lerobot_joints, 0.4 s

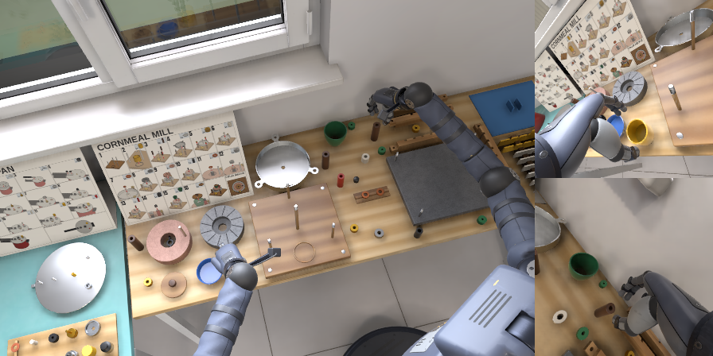R joints 58 37 -32 68 43 -75 10, 706 -363 124, 0 0 -100, 100 -1 0, 36, tips 15 21 124, 24 72 126, 6 72 125, -10 40 66, -21 39 60. L joints 89 60 -100 110 54 -59 62, 564 261 93, -1 0 -100, -100 1 1, 69, tips 15 -5 125, 24 -89 126, 6 -89 125, -10 -40 66, -21 -39 60. Torso joints 629. Base. Camera 134 310 1307, 44 -19 -88, -55 -83 -9
{"right_j1.pos": 58.2, "right_j2.pos": 36.5, "right_j3.pos": -31.6, "right_j4.pos": 67.8, "right_j5.pos": 43.0, "right_j6.pos": -74.7, "right_j7.pos": 10.0, "right_grip.pos": 37, "right_thumb_x.pos": 14.9, "right_thumb_y.pos": 21.3, "right_thumb_z.pos": 124.2, "right_index_x.pos": 23.6, "right_index_y.pos": 71.8, "right_index_z.pos": 125.6, "right_middle_x.pos": 6.1, "right_middle_y.pos": 72.0, "right_middle_z.pos": 125.3, "right_ring_x.pos": -9.7, "right_ring_y.pos": 40.2, "right_ring_z.pos": 66.3, "right_little_x.pos": -21.4, "right_little_y.pos": 39.3, "right_little_z.pos": 59.7, "left_j1.pos": 89.4, "left_j2.pos": 59.9, "left_j3.pos": -100.3, "left_j4.pos": 110.3, "left_j5.pos": 53.6, "left_j6.pos": -59.1, "left_j7.pos": 62.1, "left_grip.pos": 72, "left_thumb_x.pos": 15.1, "left_thumb_y.pos": -4.9, "left_thumb_z.pos": 124.6, "left_index_x.pos": 23.7, "left_index_y.pos": -89.0, "left_index_z.pos": 125.6, "left_middle_x.pos": 5.8, "left_middle_y.pos": -89.1, "left_middle_z.pos": 125.3, "left_ring_x.pos": -9.7, "left_ring_y.pos": -40.1, "left_ring_z.pos": 65.7, "left_little_x.pos": -20.9, "left_little_y.pos": -39.0, "left_little_z.pos": 59.8, "t1.pos": 629.4, "forward.pos": 0.0, "left.pos": 0.0, "turn_left.pos": 0.0}

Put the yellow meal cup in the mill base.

{"right_j1.pos": 58.0, "right_j2.pos": 36.6, "right_j3.pos": -31.4, "right_j4.pos": 68.1, "right_j5.pos": 42.9, "right_j6.pos": -74.7, "right_j7.pos": 10.2, "right_grip.pos": 37, "right_thumb_x.pos": 15.5, "right_thumb_y.pos": 21.1, "right_thumb_z.pos": 124.6, "right_index_x.pos": 23.6, "right_index_y.pos": 72.0, "right_index_z.pos": 125.7, "right_middle_x.pos": 6.0, "right_middle_y.pos": 72.2, "right_middle_z.pos": 125.4, "right_ring_x.pos": -9.7, "right_ring_y.pos": 40.3, "right_ring_z.pos": 66.6, "right_little_x.pos": -20.5, "right_little_y.pos": 39.3, "right_little_z.pos": 59.3, "left_j1.pos": 88.7, "left_j2.pos": 59.7, "left_j3.pos": -100.9, "left_j4.pos": 110.1, "left_j5.pos": 52.3, "left_j6.pos": -58.1, "left_j7.pos": 62.9, "left_grip.pos": 72, "left_thumb_x.pos": 15.4, "left_thumb_y.pos": -4.7, "left_thumb_z.pos": 124.5, "left_index_x.pos": 23.1, "left_index_y.pos": -89.3, "left_index_z.pos": 125.6, "left_middle_x.pos": 5.8, "left_middle_y.pos": -89.3, "left_middle_z.pos": 125.3, "left_ring_x.pos": -9.7, "left_ring_y.pos": -40.1, "left_ring_z.pos": 65.6, "left_little_x.pos": -20.7, "left_little_y.pos": -39.0, "left_little_z.pos": 60.0, "t1.pos": 628.2, "forward.pos": 0.0, "left.pos": 0.0, "turn_left.pos": 0.0}
